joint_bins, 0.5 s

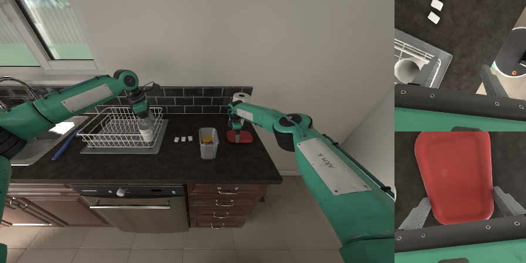R joints 89 10 -122 30 -72 76 -70, 821 -252 31, 1 -17 -99, -100 2 -1, 110. L joints 95 44 -84 89 100 -86 -29, 663 218 238, 8 -25 -97, -96 -27 -1, 76. Torso joints 697. Camera 142 2 591, 79 0 -62, 0 -100 0

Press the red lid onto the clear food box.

128 129 128 130 128 127 129 255 128 129 128 129 128 128 128 176 128
